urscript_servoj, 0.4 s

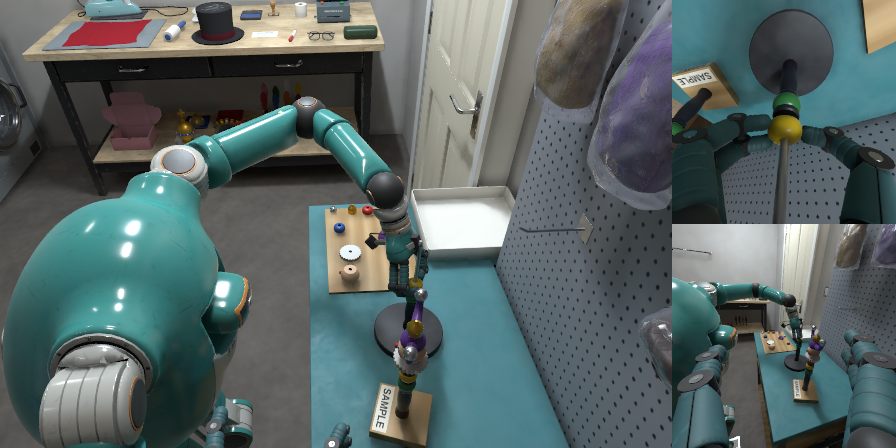R joints 15 46 62 127 -43 89 -120, 266 -306 411, 32 95 -7, 94 -31 13, 126, tips 0 -75 146, 12 74 147, -12 74 147. L joints 93 63 -73 109 -99 64 125, 525 109 165, 30 -26 -92, 58 81 -5, 27, tips 0 24 130, 12 -20 130, -12 -19 131. Torso joints 455. Base. Camera 323 -564 934, 4 76 -65, 100 -6 -1
servoj([0.2692, 0.7963, 1.0755, 2.2131, -0.7429, 1.5568, -2.0940]) # right
rq_move(0) # right
set_thumb([0.000, -0.075, 0.146]) # right
set_index([0.012, 0.074, 0.147]) # right
set_middle([-0.012, 0.074, 0.147]) # right
servoj([1.6245, 1.0972, -1.2753, 1.9081, -1.7273, 1.1250, 2.1799]) # left
rq_move(201) # left
set_thumb([0.000, 0.024, 0.130]) # left
set_index([0.012, -0.020, 0.130]) # left
set_middle([-0.012, -0.019, 0.131]) # left
set_torso([0.455])
set_base([0.000, 0.000, 0.0000])

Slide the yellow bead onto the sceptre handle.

servoj([1.6232, 1.0877, -1.2817, 1.9091, -1.7452, 1.1292, 2.1995]) # left
rq_move(184) # left
set_thumb([0.000, 0.029, 0.130]) # left
set_index([0.012, -0.025, 0.130]) # left
set_middle([-0.012, -0.024, 0.131]) # left
set_base([0.000, 0.000, -0.0004])
